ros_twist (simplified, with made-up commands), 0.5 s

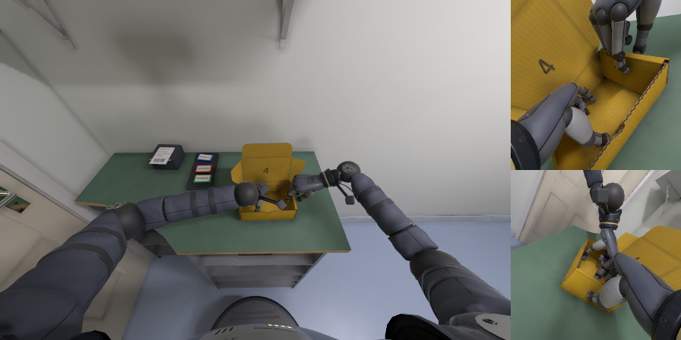R 488 -159 901, 1 39 -92, 0 92 39, 11, tips 14 28 124, 16 61 125, 7 46 62, -10 43 56, -22 42 51. L 500 -43 866, 1 0 -100, -92 39 -1, 48, tips 15 -4 124, 14 -90 125, 6 -43 73, -9 -41 65, -21 -39 58. Base. Head -2 47. Camera 126 -3 1463, 68 -3 -73, -4 -100 0

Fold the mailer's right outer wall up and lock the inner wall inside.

right_twist: {linear: {x: 0.000, y: 0.004, z: -0.014}, angular: {x: -0.44, y: 0.00, z: -0.01}}
right_gripper: {position: 0.014}
right_thumb: {thumb_x: 0.001, thumb_y: -0.004, thumb_z: 0.001}
right_index: {index_x: 0.000, index_y: 0.006, index_z: 0.001}
right_middle: {middle_x: 0.000, middle_y: 0.000, middle_z: 0.000}
right_ring: {ring_x: 0.000, ring_y: 0.000, ring_z: 0.000}
right_little: {little_x: 0.000, little_y: 0.000, little_z: 0.000}
left_twist: {linear: {x: 0.000, y: 0.000, z: 0.000}, angular: {x: 0.00, y: 0.00, z: 0.00}}
left_gripper: {position: 0.047}
left_thumb: {thumb_x: 0.000, thumb_y: 0.000, thumb_z: 0.000}
left_index: {index_x: 0.000, index_y: 0.000, index_z: 0.000}
left_middle: {middle_x: 0.000, middle_y: 0.000, middle_z: 0.000}
left_ring: {ring_x: 0.000, ring_y: 0.000, ring_z: 0.000}
left_little: {little_x: 0.000, little_y: 0.000, little_z: 0.000}
cmd_vel: {linear: {x: 0.000, y: 0.000}, angular: {z: 0.000}}
head: {pan: 0.00, tilt: 0.00}
